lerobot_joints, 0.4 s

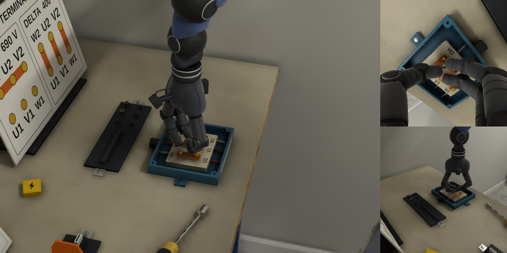R joints 122 29 -132 119 -55 12 -166, 666 -152 850, 0 0 -100, 93 -36 0, 1, tips 0 -13 158, 15 12 161, -15 9 159. Torso joints 591. Base. Camera -25 680 1718, 50 -62 -60, -77 -64 2
{"j1.pos": 121.6, "j2.pos": 28.9, "j3.pos": -132.4, "j4.pos": 118.9, "j5.pos": -55.3, "j6.pos": 12.1, "j7.pos": -165.7, "grip.pos": 0, "thumb_x.pos": 0.0, "thumb_y.pos": -13.0, "thumb_z.pos": 158.3, "index_x.pos": 15.2, "index_y.pos": 11.8, "index_z.pos": 161.5, "middle_x.pos": -15.2, "middle_y.pos": 8.5, "middle_z.pos": 159.1, "t1.pos": 591.4, "forward.pos": 0.0, "left.pos": 0.0, "turn_left.pos": 0.0}

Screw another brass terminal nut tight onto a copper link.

{"j1.pos": 120.8, "j2.pos": 28.4, "j3.pos": -132.5, "j4.pos": 118.5, "j5.pos": -54.8, "j6.pos": 11.6, "j7.pos": -166.7, "grip.pos": 0, "thumb_x.pos": 0.0, "thumb_y.pos": -10.0, "thumb_z.pos": 158.3, "index_x.pos": 15.2, "index_y.pos": 6.3, "index_z.pos": 158.7, "middle_x.pos": -15.2, "middle_y.pos": 8.3, "middle_z.pos": 159.4, "t1.pos": 591.4, "forward.pos": -0.1, "left.pos": 0.1, "turn_left.pos": 0.0}
